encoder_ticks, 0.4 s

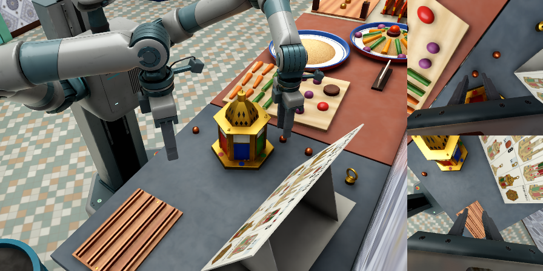R joints 138 31 -120 85 -51 93 -11, 603 -219 240, 0 0 -100, 82 -58 0, 42. L joints 121 26 -125 85 -59 74 98, 674 189 43, -1 0 -100, 80 -60 0, 40. Torso joints 486. Base. Camera 1076 -572 794, -53 52 -67, 75 66 -8
3615,2398,683,3014,1471,3102,1928,42,3423,2345,621,3011,1371,2894,3168,40,486,0,0,2048

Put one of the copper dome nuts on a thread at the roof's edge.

3615,2398,683,3014,1471,3102,1928,42,3398,2346,609,3026,1345,2858,3188,40,486,0,0,2048
